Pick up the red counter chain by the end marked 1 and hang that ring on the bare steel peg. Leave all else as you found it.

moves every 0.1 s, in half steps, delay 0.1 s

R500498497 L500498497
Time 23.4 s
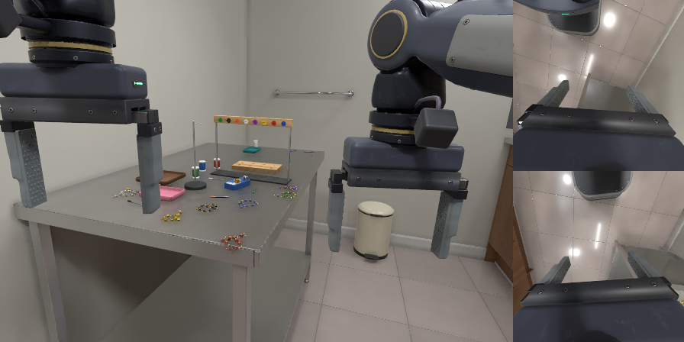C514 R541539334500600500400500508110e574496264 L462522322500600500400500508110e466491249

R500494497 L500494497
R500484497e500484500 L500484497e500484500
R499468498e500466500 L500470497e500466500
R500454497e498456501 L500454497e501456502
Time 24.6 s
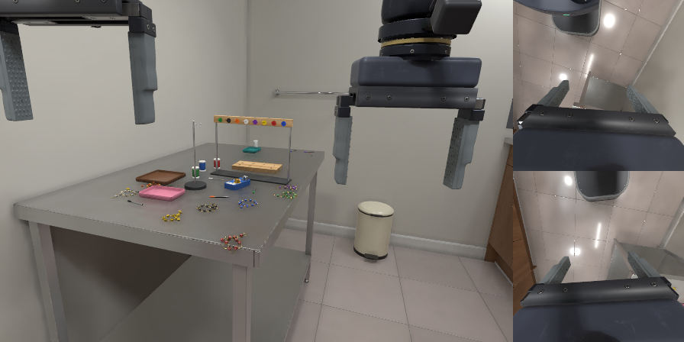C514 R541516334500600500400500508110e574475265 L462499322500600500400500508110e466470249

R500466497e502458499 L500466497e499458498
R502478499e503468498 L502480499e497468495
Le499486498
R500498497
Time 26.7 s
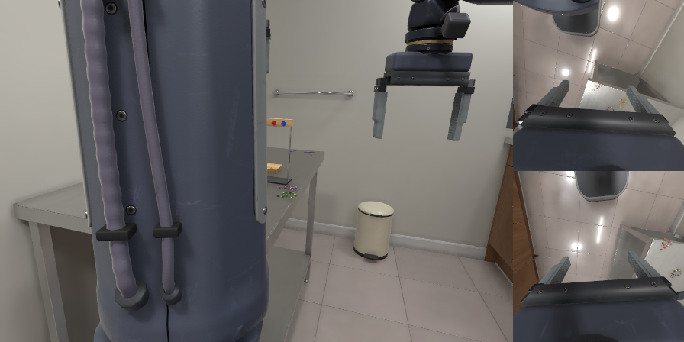C514 R571511384500600500400500508110e604468315 L492494372500600500400500508110e496463299

B565467500
R502500499 B564467500
B563468500
B562469500
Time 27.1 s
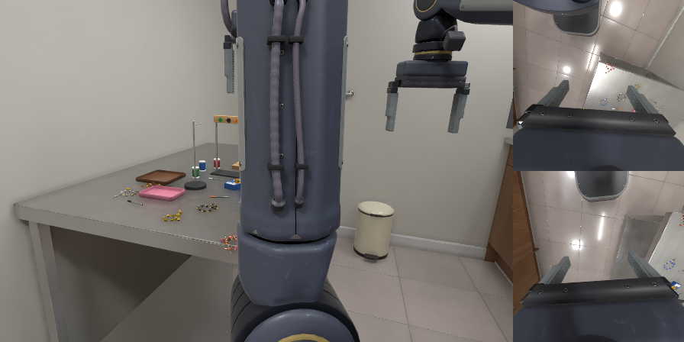C514 R587511411500600500400500508110e620468341 L509494398500600500400500508110e512463325

B562469500
B559471500
B553473501
B549475501
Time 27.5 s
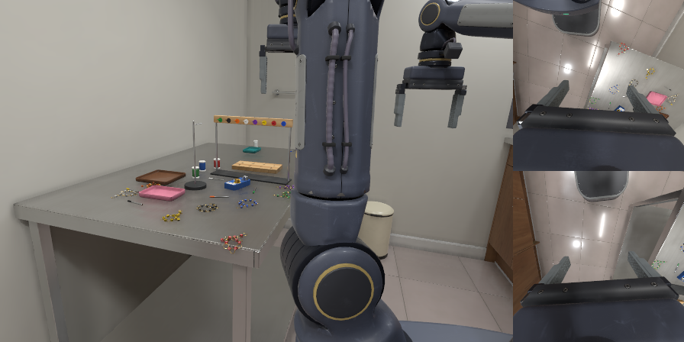C514 R600511432500600500400500508110e631468360 L521494420500600499400500508110e523463344

B546477500
B539480500
B534483500
B527486500
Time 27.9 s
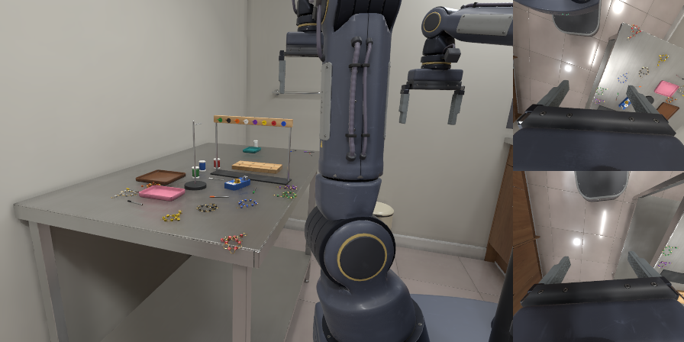C514 R612511451500600500400500507110e645468382 L533494439500600500400500507110e536463366

B521489500
B515493500
B508497500
hold
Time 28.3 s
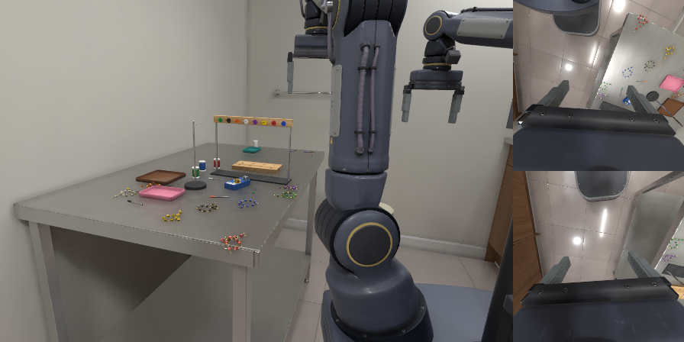C514 R616511458500600500400500507110e648468388 L537494446500600499400500507110e540463372

hold
hold
hold
hold
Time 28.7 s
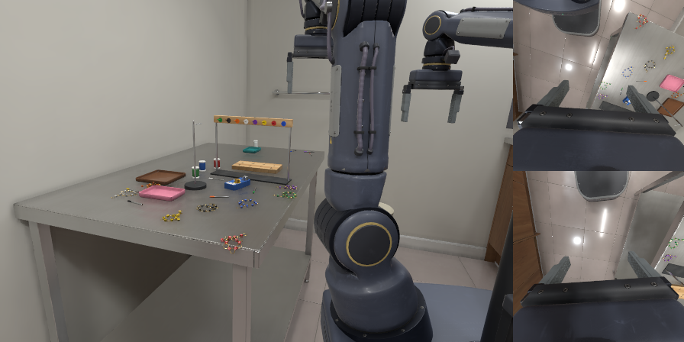C514 R615511458500600500400500507110e648468388 L536494445500600500400500507110e540463372

hold
L499502496500500500460
L488514486498506501460
L471532474496512505460
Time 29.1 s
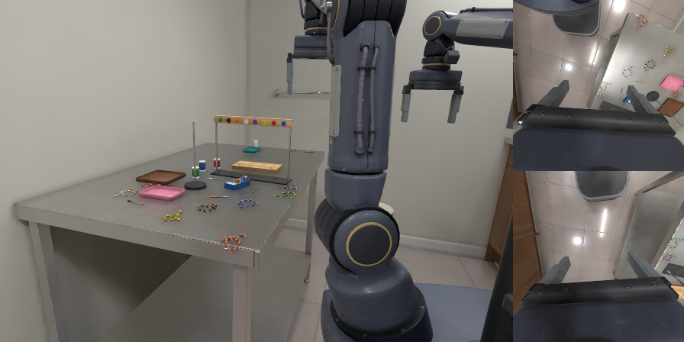C514 R615511458500600500400500507110e648468389 L536496445499600499400499509110e539463371

L455552461493518507500e456504462
L444568452490522507460e479502456
L441576448490524507460e510500456
L440578447490524510460e542498463
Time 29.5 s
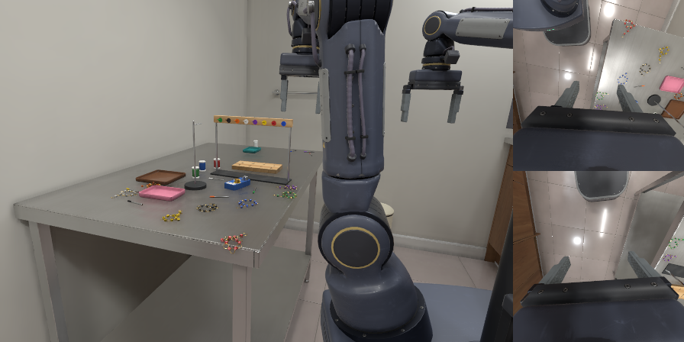C514 R615511458500600500400500507110e648468389 L524510436494600494403496525057e534464362

L440578447489524508463e554498476
L440582447489524508500e551500486
L444582452490522507500e538500495
L445584453489522505500e527500503
